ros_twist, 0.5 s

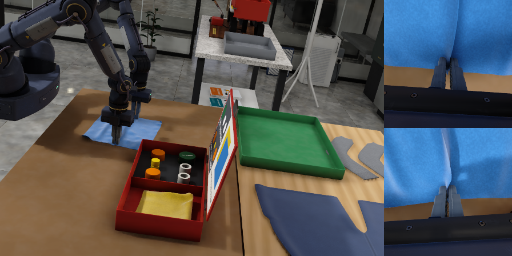R 466 -137 834, 0 0 -100, 99 -11 0, 3. L 493 122 834, 0 0 -100, -99 11 0, 6. Base. Camera 733 -1647 1573, 0 92 -39, 99 6 13

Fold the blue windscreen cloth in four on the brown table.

right_twist: {linear: {x: 0.000, y: 0.000, z: 0.000}, angular: {x: 0.00, y: 0.00, z: 0.00}}
right_gripper: {position: 0.004}
left_twist: {linear: {x: -0.001, y: 0.000, z: 0.006}, angular: {x: 0.00, y: 0.00, z: 0.00}}
left_gripper: {position: 0.008}
cmd_vel: {linear: {x: 0.000, y: 0.000}, angular: {z: 0.000}}
